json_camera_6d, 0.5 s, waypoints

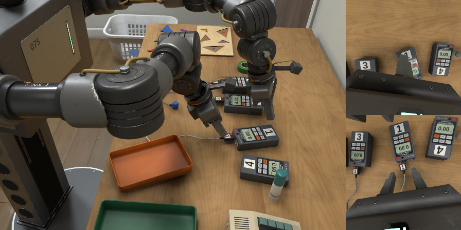R 131 30 903, 49 60 63, 16 65 -74, 44. L 273 0 914, 32 78 53, -35 62 -70, 0. Camera 686, 0 -75 -66
{"right": {"position": [0.131, 0.030, 0.903], "rotation": [0.858, -0.464, -0.218, 0.163, 0.650, -0.742], "gripper": 0.044}, "left": {"position": [0.273, 0.000, 0.914], "rotation": [0.877, -0.039, -0.478, -0.354, 0.620, -0.700], "gripper": 0.000}}

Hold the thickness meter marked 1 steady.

{"right": {"position": [0.133, 0.030, 0.908], "rotation": [0.863, -0.458, -0.213, 0.163, 0.651, -0.741], "gripper": 0.044}, "left": {"position": [0.274, 0.003, 0.915], "rotation": [0.877, -0.039, -0.479, -0.355, 0.620, -0.700], "gripper": 0.000}}
